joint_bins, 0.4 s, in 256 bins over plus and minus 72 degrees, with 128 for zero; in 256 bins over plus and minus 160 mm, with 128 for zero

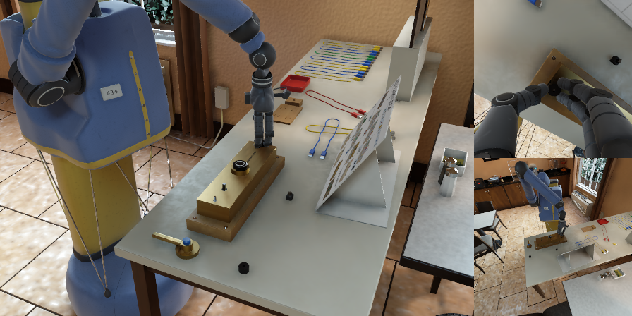R joints 143 -5 -129 112 -32 35 -112, 590 169 107, 0 -1 -100, 75 -66 0, 15, tips 0 -20 177, 15 17 178, -15 18 178. Torso joints 486. Base. Camera 1393 -814 816, -58 63 -52, 74 67 -1

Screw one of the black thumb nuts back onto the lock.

121 133 137 127 113 125 195 0 128 130 127 128 127 128 128 127 127 128 128 128 128
